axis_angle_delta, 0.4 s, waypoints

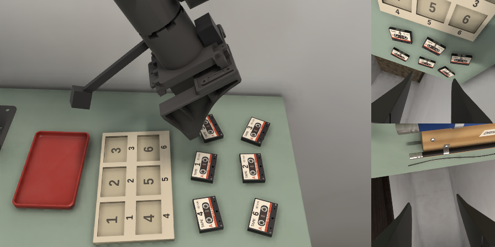R 357 -295 112, 86 14 -48, -16 99 0, 75. L 381 292 106, 50 -1 -87, -14 99 -10, 65. Camera 380 -94 519, 0 67 -74, 100 2 2

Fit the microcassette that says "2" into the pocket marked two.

left position: 8.9 -0.7 -1.8; rotation: 0.15 0.96 -0.22 20.4
